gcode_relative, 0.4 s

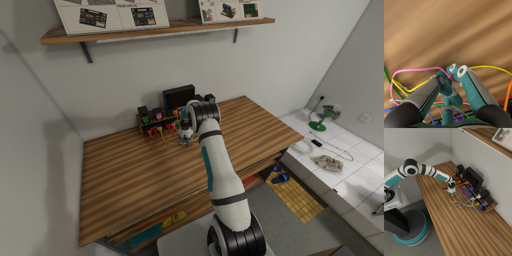R 704 -101 17, 3 1 -100, 99 14 3, 29, tips 0 28 99, 9 -4 147, 12 16 148, -11 16 147, -12 -6 148. Base. Camera 19 153 835, 67 -30 -68, -41 -91 0

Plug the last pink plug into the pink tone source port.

G91 G1 X0.3 Y0.2 Z8.3 A0.0 B0.0 C0.0 S12.9
M100 (thumb) 0.0 0.1 0.9
M100 (index) -1.6 2.8 -0.7
M100 (middle) 5.2 -1.0 1.8
M100 (ring) -4.7 -4.2 0.5
M100 (little) 3.7 5.8 -1.4
